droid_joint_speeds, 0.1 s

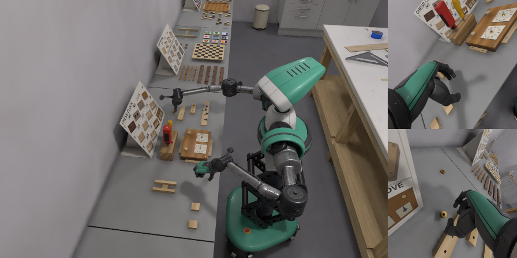R joints 83 29 -80 48 41 -88 95, 662 -366 908, 0 -1 -100, 27 -96 1, 18, tips 17 24 106, 17 71 108, 6 44 74, -10 40 66, -22 39 60. L joints 53 99 -50 137 81 -49 20, 391 267 994, 0 0 -100, -91 42 0, 44, tips 15 -17 124, 24 -77 125, 7 -77 125, -10 -40 66, -21 -39 59. Torso joints 270. Base. Camera 334 1166 2155, 9 -73 -68, -99 -13 1

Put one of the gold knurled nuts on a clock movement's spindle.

[-0.07, -0.22, 0.00, -0.37, -0.05, 0.18, -0.03, 0.81, 0.000, 0.000, 0.000, 0.000, 0.000, 0.000, 0.000, 0.000, 0.000, 0.000, 0.000, 0.000, 0.000, 0.000, 0.000, 0.00, -0.01, 0.00, -0.01, 0.00, 0.00, -0.01, 0.54, 0.000, 0.000, 0.000, 0.000, 0.000, 0.000, 0.000, 0.000, 0.000, 0.000, 0.000, 0.000, 0.000, 0.000, 0.000, 0.000, 0.000, 0.000, 0.00]
